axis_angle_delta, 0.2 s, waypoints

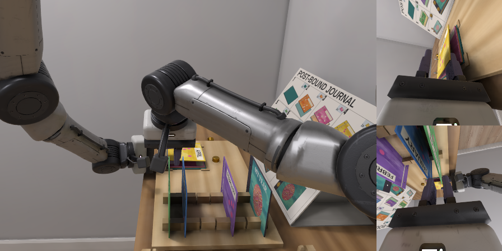R 222 74 156, 37 0 -93, 0 100 0, 18. L 431 70 54, 26 -96 -7, -10 4 -99, 34. Base. Camera -344 84 452, 92 -8 -38, -7 -100 3

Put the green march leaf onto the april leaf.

right position: 0.0 0.0 -2.6; rotation: 0.98 0.22 0.02 0.1
left position: -1.2 0.5 0.1
